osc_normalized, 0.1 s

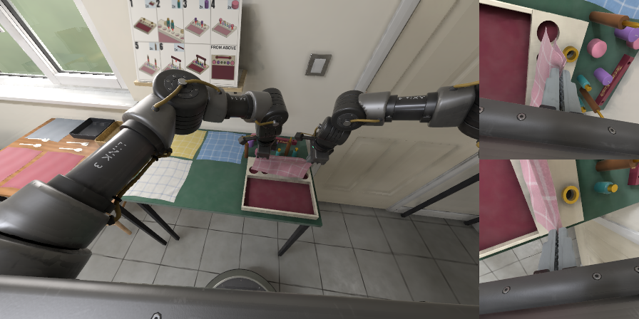R 592 -270 939, 29 -3 -96, 95 -10 29, 2. L 610 -71 939, 30 -3 -95, 95 -10 30, 3. Base. Head 3 49. Camera 128 4 1447, 66 3 -75, 5 -100 0

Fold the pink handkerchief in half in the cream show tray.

[-0.029, 0.003, -0.029, 0.000, 0.000, 0.000, 0.99, -0.033, 0.003, -0.030, 0.000, 0.000, 0.000, 0.91, 0.000, 0.000, 0.000, 0.000, 0.000]
